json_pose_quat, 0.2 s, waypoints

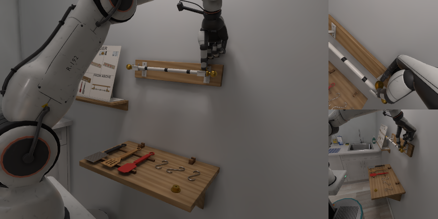R 751 40 462, 0 -1 -100, 92 39 0, 14, tips 20 39 177, 22 87 179, 9 63 99, -14 58 89, -31 58 80. Base. Camera -42 -453 448, 73 65 -20, 67 -74 7
{"arm": {"position": [0.751, 0.040, 0.462], "rotation": [0.003, 0.554, 0.832, -0.002], "gripper": 0.014, "thumb": [0.020, 0.039, 0.177], "index": [0.022, 0.087, 0.179], "middle": [0.009, 0.063, 0.099], "ring": [-0.014, 0.058, 0.089], "little": [-0.031, 0.058, 0.080]}, "base": [0.000, 0.000, 0.000]}

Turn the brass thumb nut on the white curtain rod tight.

{"arm": {"position": [0.752, 0.040, 0.462], "thumb": [0.010, 0.040, 0.177], "index": [0.032, 0.087, 0.179], "middle": [0.009, 0.063, 0.098], "little": [-0.030, 0.058, 0.080]}}
